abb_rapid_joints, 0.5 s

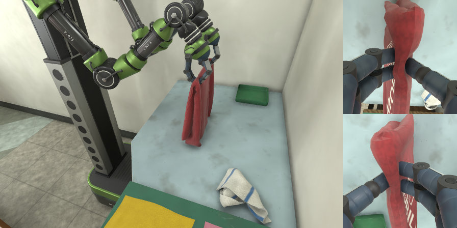R joints -17 23 109 -12 -93 -166, 594 -88 334, -1 0 -100, -100 2 1, 4, tips 0 -16 144, 12 4 145, -12 5 146. L joints -18 23 108 -11 -92 -167, 596 75 333, 0 0 -100, 100 -2 0, 2, tips 0 11 143, 12 -8 144, -12 -8 145. Torso joints 748. Base. Camera 769 -734 676, -33 73 -60, 93 37 -6
T_ROB_R: MoveAbsJ [-17.1,22.8,109.0,-11.7,-93.4,-166.4], vmax, fine, tool0;
T_ROB_R: g_MoveTo 3.6;
T_ROB_R: Set_thumb [0.0,-16.2,143.8];
T_ROB_R: Set_index [11.5,4.2,145.4];
T_ROB_R: Set_middle [-11.5,4.8,145.6];
T_ROB_L: MoveAbsJ [-18.0,23.3,108.1,-10.7,-92.4,-167.2], vmax, fine, tool0;
T_ROB_L: g_MoveTo 2.3;
T_ROB_L: Set_thumb [0.0,11.2,143.1];
T_ROB_L: Set_index [11.5,-8.2,144.4];
T_ROB_L: Set_middle [-11.5,-8.2,145.4];
Set_torso [747.8];
Set_base [0.0,0.0,0.0];

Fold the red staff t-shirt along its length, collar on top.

T_ROB_R: MoveAbsJ [-16.7,24.1,107.0,-11.5,-92.4,-166.6], vmax, fine, tool0;
T_ROB_R: g_MoveTo 0.0;
T_ROB_R: Set_thumb [0.0,13.9,126.7];
T_ROB_R: Set_index [11.5,-19.9,131.3];
T_ROB_R: Set_middle [-11.5,-20.8,130.8];
T_ROB_L: MoveAbsJ [-17.6,24.4,106.3,-10.4,-91.6,-167.4], vmax, fine, tool0;
T_ROB_L: g_MoveTo 0.0;
T_ROB_L: Set_thumb [0.0,-17.5,125.1];
T_ROB_L: Set_index [11.5,13.7,132.7];
T_ROB_L: Set_middle [-11.5,16.0,132.5];
Set_base [0.0,-0.1,0.0];
